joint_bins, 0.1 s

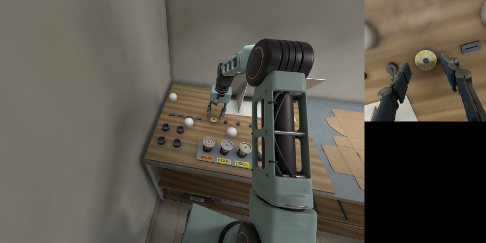R joints -14 51 5 77 -4 52 11, 599 177 65, 0 0 -100, -15 99 0, 56. Torso joints 381. Base. Camera -7 161 693, 61 22 -77, 34 -94 0

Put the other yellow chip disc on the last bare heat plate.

128 130 128 128 128 127 128 104 128 128 128 128
